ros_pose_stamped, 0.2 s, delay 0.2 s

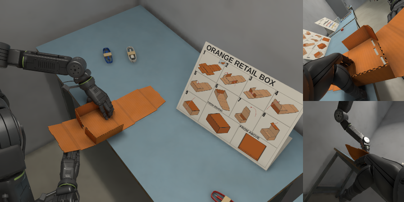R 227 -22 774, 27 64 -72, 48 56 68, 81, tips 13 -11 103, 18 89 104, 3 89 106, -10 90 102, -24 88 86. L 429 92 816, -7 -3 -100, -34 94 0, 81, tips 13 7 103, 17 -88 105, 3 -90 105, -10 -90 102, -24 -88 86. Base. Camera 95 -737 1878, 39 53 -75, 81 -59 0
right_pose: {position: {x: 0.2272, y: -0.0218, z: 0.7740}, orientation: {x: 0.287, y: 0.881, z: 0.374, w: 0.030}}
right_gripper: {position: 0.0806}
right_thumb: {thumb_x: 0.0125, thumb_y: -0.0109, thumb_z: 0.1029}
right_index: {index_x: 0.0180, index_y: 0.0887, index_z: 0.1043}
right_middle: {middle_x: 0.0034, middle_y: 0.0887, middle_z: 0.1058}
right_ring: {ring_x: -0.0104, ring_y: 0.0902, ring_z: 0.1022}
right_little: {little_x: -0.0237, little_y: 0.0882, little_z: 0.0856}
left_pose: {position: {x: 0.4288, y: 0.0923, z: 0.8157}, orientation: {x: 0.171, y: -0.985, z: 0.007, w: 0.036}}
left_gripper: {position: 0.0806}
left_thumb: {thumb_x: 0.0131, thumb_y: 0.0069, thumb_z: 0.1028}
left_index: {index_x: 0.0174, index_y: -0.0876, index_z: 0.1047}
left_middle: {middle_x: 0.0033, middle_y: -0.0899, middle_z: 0.1052}
left_ring: {ring_x: -0.0104, ring_y: -0.0902, ring_z: 0.1023}
left_little: {little_x: -0.0236, little_y: -0.0882, little_z: 0.0855}
base: {forward: 0.0000, left: 0.0000, turn_left: 0.000}

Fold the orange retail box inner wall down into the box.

right_pose: {position: {x: 0.2548, y: -0.0164, z: 0.8286}, orientation: {x: 0.250, y: 0.906, z: 0.337, w: 0.047}}
right_thumb: {thumb_x: 0.0126, thumb_y: -0.0108, thumb_z: 0.1030}
right_index: {index_x: 0.0180, index_y: 0.0889, index_z: 0.1042}
right_middle: {middle_x: 0.0036, middle_y: 0.0895, middle_z: 0.1047}
right_little: {little_x: -0.0232, little_y: 0.0875, little_z: 0.0861}
left_pose: {position: {x: 0.4259, y: 0.0953, z: 0.8061}, orientation: {x: 0.173, y: -0.984, z: -0.012, w: 0.046}}
left_gripper: {position: 0.0682}
left_thumb: {thumb_x: 0.0131, thumb_y: 0.0061, thumb_z: 0.1029}
left_index: {index_x: 0.0174, index_y: -0.0893, index_z: 0.1047}
left_middle: {middle_x: 0.0026, middle_y: -0.0751, middle_z: 0.1080}
left_little: {little_x: -0.0235, little_y: -0.0884, little_z: 0.0857}
base: {forward: 0.0000, left: 0.0001, turn_left: 0.000}
